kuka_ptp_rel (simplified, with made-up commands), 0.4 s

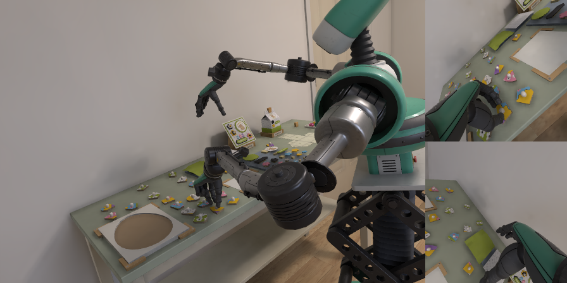R joints 105 25 -79 83 -115 86 -124, 604 -48 1122, 0 0 -100, 100 0 0, 96, tips 15 -12 123, 21 106 124, 4 106 125, -13 107 122, -28 104 102. L joints 43 69 -47 118 62 -55 15, 476 223 883, 0 0 -100, -87 50 0, 17, tips 15 -31 125, 24 -63 125, 6 -63 125, -10 -40 66, -22 -39 60. Torso joints 256. Base. Camera -29 958 1354, 52 -81 -28, -85 -49 -17

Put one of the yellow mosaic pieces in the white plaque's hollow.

L: PTP_REL {A1 -0.72, A2 -0.43, A3 -0.50, A4 -0.66, A5 -0.92, A6 0.96, A7 -0.09}
